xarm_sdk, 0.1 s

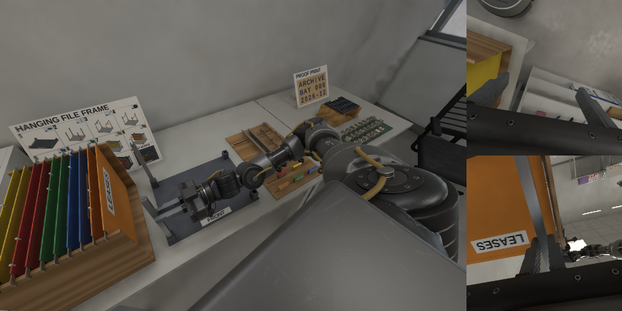R 405 -22 175, 15 99 0, -99 15 0, 13. L 408 442 302, 0 0 -100, 0 100 0, 110. Base. Head -38 47. Camera 113 -49 642, 54 -42 -73, -62 -79 0
right.set_servo_cartesian([405.5, -21.8, 175.5, 175.1, 89.8, -103.8])
right.set_gripper_position(102)
left.set_servo_cartesian([408.4, 441.8, 302.4, -180.0, 0.0, -180.0])
left.set_gripper_position(850)
base.move(0.0, 0.0, 0.0)
head.move(-38.0, 47.0)

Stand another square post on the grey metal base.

right.set_servo_cartesian([405.6, -21.7, 170.3, 106.4, 89.8, -172.4])
right.set_gripper_position(1)
left.set_servo_cartesian([408.4, 442.0, 302.3, -180.0, 0.0, -180.0])
